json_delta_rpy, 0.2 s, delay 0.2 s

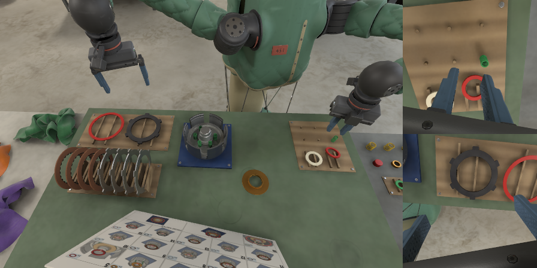R 326 -665 232, 0 0 -100, 0 -100 0, 110. L 563 -31 77, 0 0 -100, 59 81 0, 30. Camera 839 -536 629, -56 10 -82, 24 97 -5

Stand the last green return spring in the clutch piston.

{"right": {"position": {"x": 0.3, "y": -0.3, "z": -0.3}}, "left": {"position": {"x": 0.9, "y": 1.3, "z": -1.6}}}
